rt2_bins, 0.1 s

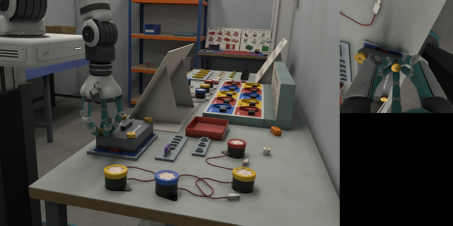R 370 -114 871, 0 1 -100, -80 59 1, 26, tips 0 -21 146, 20 -7 146, 12 17 146, -12 17 146, -20 -6 146. Base. Camera 761 -900 1168, -24 93 -28, 97 26 4

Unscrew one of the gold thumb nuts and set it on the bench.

0 128 129 128 127 127 103 212 128 128 128 128 128 128 128 128 128 128 128 128 128 128 128 128 128 128
